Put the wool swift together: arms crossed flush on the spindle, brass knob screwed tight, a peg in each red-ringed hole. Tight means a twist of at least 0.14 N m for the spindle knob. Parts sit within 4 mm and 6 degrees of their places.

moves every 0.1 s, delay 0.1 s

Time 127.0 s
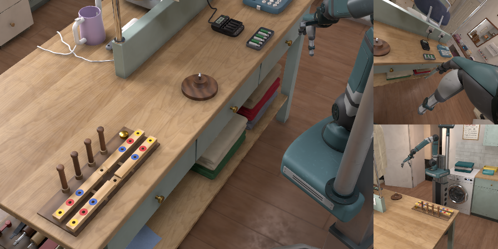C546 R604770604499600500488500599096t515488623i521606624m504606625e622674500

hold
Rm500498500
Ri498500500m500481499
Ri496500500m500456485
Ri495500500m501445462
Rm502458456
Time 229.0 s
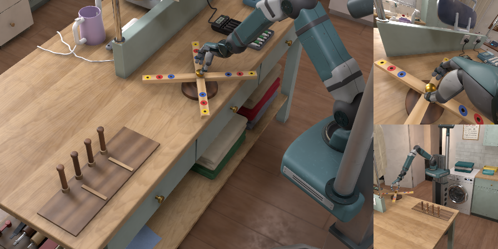C546 R517817631458591494485500599047t515516624i524577625m506577625e581704561

hold
hold
R499500500502497498500
R499499500504493495500
R498499499507488492500
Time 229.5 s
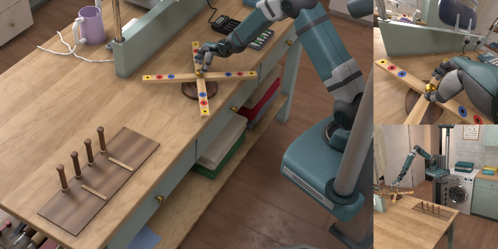C546 R516817631461592494481498598046t515516624i524577625m506577626e581704561

R498500499509484489500
R497501499512479485500
R496501499514474482500
R496501498517470479500
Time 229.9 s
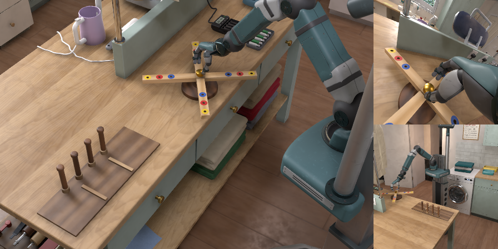C546 R516818631481598502453489588046t515516624i524577625m506577626e580704560

R496501497518467477500
R497502496518467477500
R497503497517470479500
R498503497515474483500
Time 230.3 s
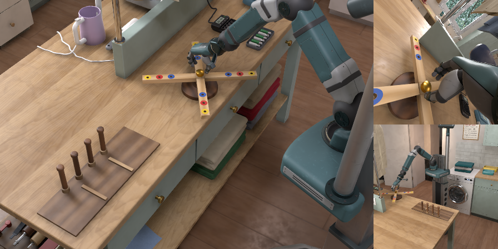C546 R516818631506597524417492555046t515517624i524577625m506577626e578704559

R498503497512479486500
R499506498508486490500
R500511499505491494500
R500512499
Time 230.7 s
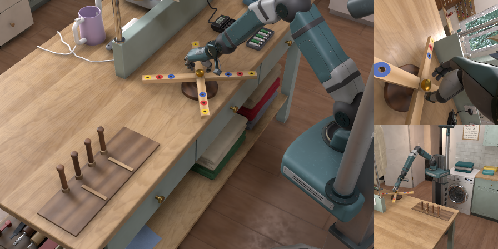C546 R516821630514591539406499534046t515517624i524577625m506577626e576706559

R500510499501498499500t500505500i500495500m500495500
R500506500
R500503500500500500500i500495500m500494500
Rt500504500i500496500m500494500
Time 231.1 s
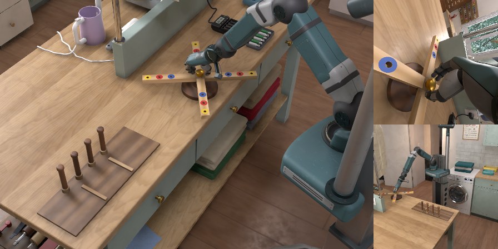C546 R516824630514591540405500532037t515521624i524572625m506572626e575708560

R500500500i500496500m500494500
Rt500504500i500496500m500494500
Rt500504500i500496500m500494500
Rt500504500i500496500m500499499
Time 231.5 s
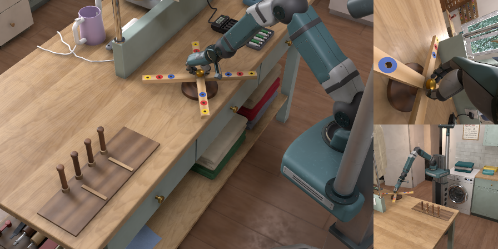C546 R516824630514591540405500532028t515524624i524568625m507566626e575708560

Rt500499500i500496500m500500499
Ri500496500
Rt501508498i499498499m500494498
Rt502522494i498492497m499488496
Rt502527492i498489496m499486495
R500500500
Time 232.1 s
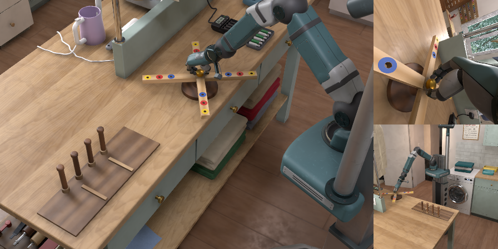C546 R516824630514591540405500532024t515526624i524565625m506566625e575708560

R500501500i498488497m500486495
Rt502526491i498488496
R500502500499501501500m499486494
R500502501495506502500t503530489i498486495m499484493
R500502502490511504500t504533487i498485495m499482492
R500502503488515506500t504534487i497484495
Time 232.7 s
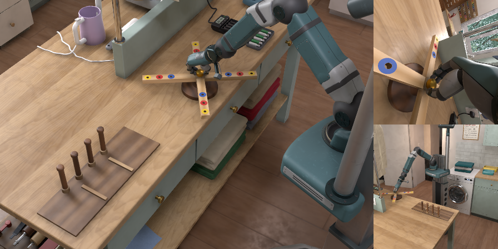C546 R516824630514593535407500537023t514527624i524564625m506565625e575708561

R500502503488516507500t505534486
R501502503488517507500t507534486
R502502504488518508500
R502502504489519509500
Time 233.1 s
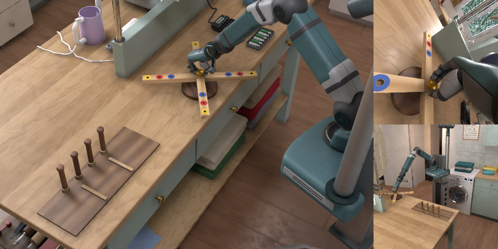C546 R515824630511598517418500557022t509527624i524563625m506565625e576709562

R503502504489520509500t512535486i498486495m499482492
R503502504490520510500
R504503504490521511500t515534486m499480492
R504502503491521512500
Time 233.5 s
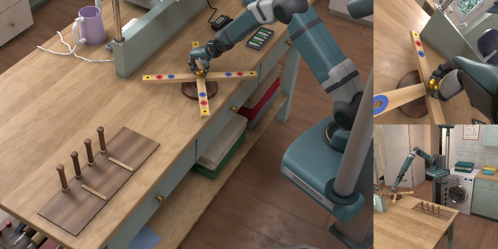C546 R515824630500600501435499576021t507528623i525561625m506566625e576709563

R504502503492520512500t517533487
R504501503493519512500
R505502503494518512500t518533486
R504502501494518513500t519533486i495486494
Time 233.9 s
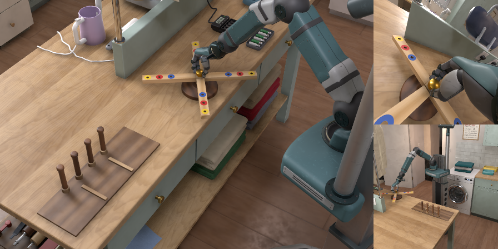C546 R516825631482598493458499591020t507529623i526562625m507565625e578709564

R504502501495517513500
R503502500496516514500t520532487i496483493m498481491
R503503500497514513500
R502503500498510509500t522531487
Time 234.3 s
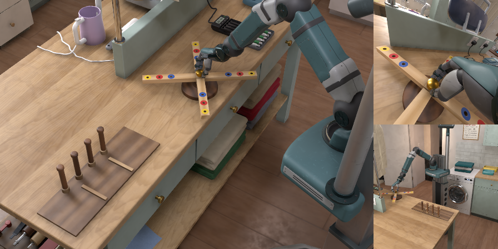C546 R516825631463593493480499598020t506530622i524565625m506565625e578708564

R500502500
R500502501t520531486i496479491m501487494
Ri496478491m501494498
R500498503t508527488m500500501
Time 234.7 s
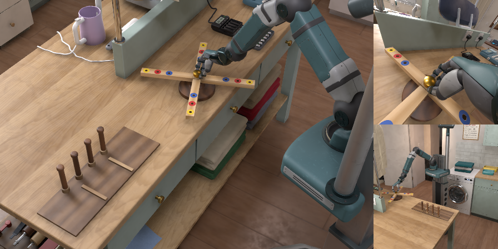C546 R516826630458591494485500599010t520533623i524567625m505549618e578709564

Rt506526489i496478492
Rt504519493i497484495
R499497502t502507498i500495499
R499496502t500499500i501502500m501501500
R499495502t501498499i501504500m501504500
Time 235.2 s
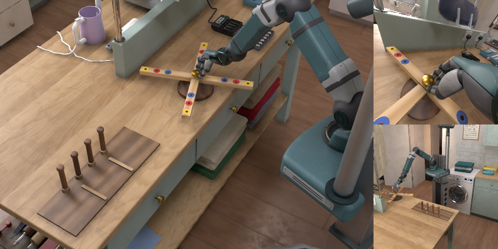C546 R517826631458591494486500599012t520531623i524566625m505550619e578709564

R499494501t501497499i500506500m500506500
R500492500t499488500i500513500m500520504
R500489500t497486501i500508500m500521505
R500487500t496489501i500504500m501518505
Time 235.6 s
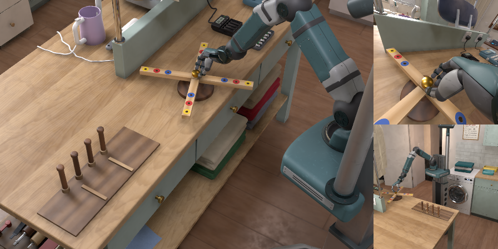C546 R516823631458590494486500599032t519522623i524576626m506563621e579707563

R500486500t497496501
R500488500t498501500m500504501
R500491500
R500495500m500502500
